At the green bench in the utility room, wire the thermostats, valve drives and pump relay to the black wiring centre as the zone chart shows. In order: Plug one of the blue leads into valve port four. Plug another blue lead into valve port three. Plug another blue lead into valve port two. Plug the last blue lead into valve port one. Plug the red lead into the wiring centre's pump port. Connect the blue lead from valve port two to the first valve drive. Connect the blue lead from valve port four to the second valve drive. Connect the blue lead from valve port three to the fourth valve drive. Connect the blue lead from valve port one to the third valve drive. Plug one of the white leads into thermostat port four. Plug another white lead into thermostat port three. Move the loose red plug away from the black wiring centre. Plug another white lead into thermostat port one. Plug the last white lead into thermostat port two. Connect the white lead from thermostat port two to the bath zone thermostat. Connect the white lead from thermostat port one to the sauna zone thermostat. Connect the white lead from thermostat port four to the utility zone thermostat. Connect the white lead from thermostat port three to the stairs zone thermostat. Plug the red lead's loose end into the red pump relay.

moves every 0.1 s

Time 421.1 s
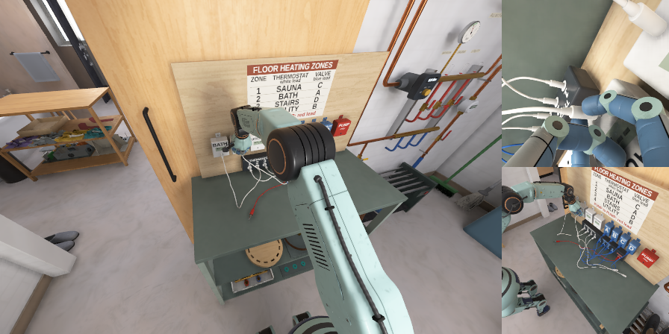C542 R488622420493593537482463591017t500526602i511499636m489499636e522546318

R499501501t500500495
Rt500500495
Rt500500499
Rt500501503
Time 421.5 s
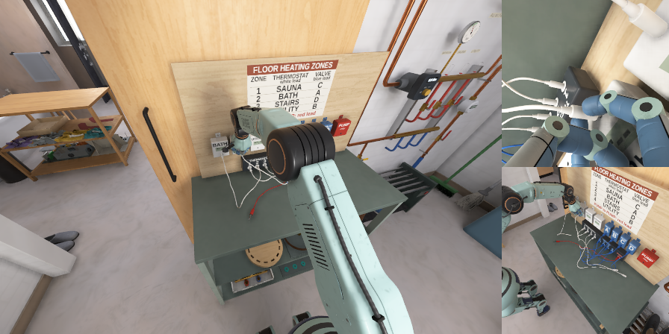C542 R487623420493593537482462591017t500527596i511499636m489499636e522546318

Rt500501504
Rt500501504i507504502m492505502
Rt500500504i508507502m492507502
Ri508509503m492509503
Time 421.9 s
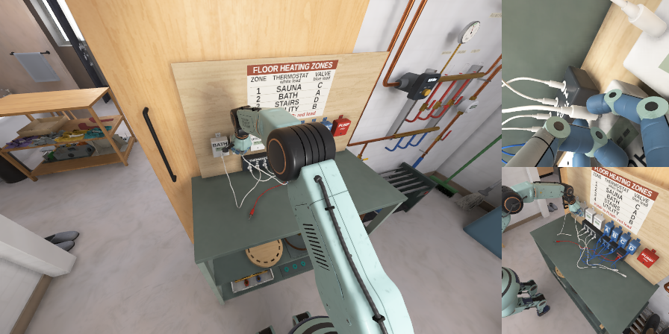C542 R487623420493593537482462591025t500527600i516503637m483504638e522546318

Rt500498498i509508503m491508503
Rt500496500i511509503m491506502
Rt500497499i511510504m493502501
Rt500500499i512512505m497500501
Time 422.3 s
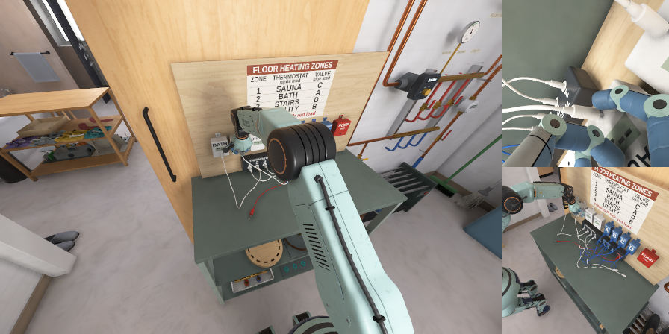C542 R487623420493593537481462591033t500524599i521505638m474510640e522546318

Rt500503499i511515505
Rt500503500i510517505
Rt500502502i509518505
Rt500501503i509519504
